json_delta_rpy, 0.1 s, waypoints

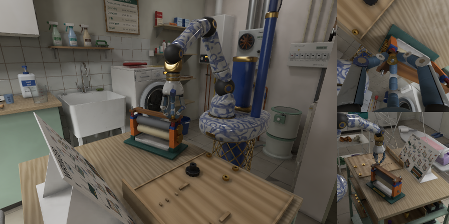R 480 0 196, 0 1 -100, 25 -97 -1, 18, tips 0 -18 147, 14 9 146, -13 9 146. Base. Camera 1005 518 444, -66 -69 -30, -72 69 1

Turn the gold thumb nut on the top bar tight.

{"arm": {"position": {"x": -1.2, "y": 0.8, "z": 0.3}, "rotation": {"roll": 0.0, "pitch": -0.3, "yaw": -54.9}, "grip": 0.02, "thumb": {"thumb_x": 0.0, "thumb_y": 14.2, "thumb_z": -6.5}, "index": {"index_x": -13.0, "index_y": -9.3, "index_z": -7.7}, "middle": {"middle_x": 13.3, "middle_y": -14.5, "middle_z": -10.0}}, "base": {"forward": -0.1, "left": -0.3, "turn_left": 0.0}}
